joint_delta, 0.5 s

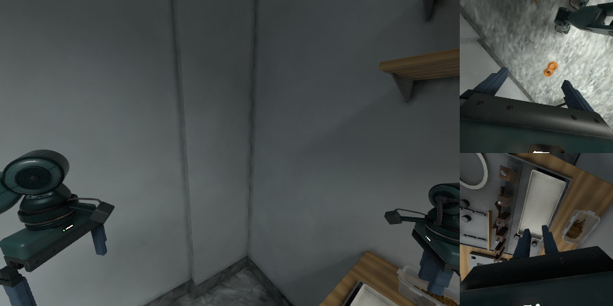R joints 114 36 -126 72 -65 77 -61, 563 -281 207, -1 -1 -100, 100 -4 0, 24. L joints 118 103 -88 132 106 -115 133, 243 408 283, 1 0 -100, -98 -18 -1, 110. Torso joints 406. Base. Head 21 14. Camera 117 35 585, 90 35 -24, 37 -93 0

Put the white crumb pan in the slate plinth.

R500501500501500499500500 L500500500501500500501500 B509510511
